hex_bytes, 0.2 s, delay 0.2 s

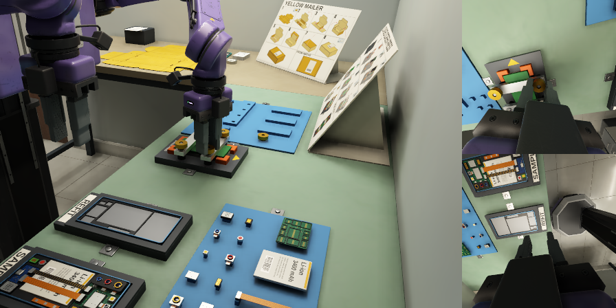R -245 254 541, 0 100 0, -95 0 32, 33. L -36 355 725, 0 100 0, -68 0 -73, 25. Base. Camera 411, 2 46 89, 100 -4 0

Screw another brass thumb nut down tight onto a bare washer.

800800800800800800A5D7FC8088018057F7D4DFFF800800800
